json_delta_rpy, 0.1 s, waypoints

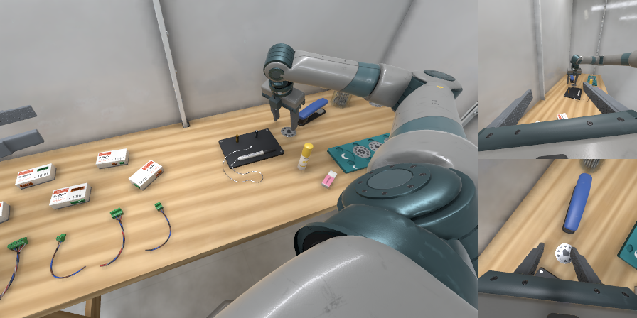R 475 -575 32, 4 -36 -93, -100 -9 -1, 66. L 620 44 259, 1 -99 -11, -99 -2 16, 128. Base. Camera 114 -52 526, 50 -43 -75, -65 -76 0

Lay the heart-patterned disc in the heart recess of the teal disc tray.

{"right": {"position": {"x": -19.3, "y": -2.4, "z": -2.7}, "rotation": {"roll": 0.1, "pitch": 0.1, "yaw": -5.3}}, "left": {"position": {"x": 0.1, "y": 0.0, "z": -0.1}}, "base": {"forward": -0.1, "left": -0.2, "turn_left": 0.0}}
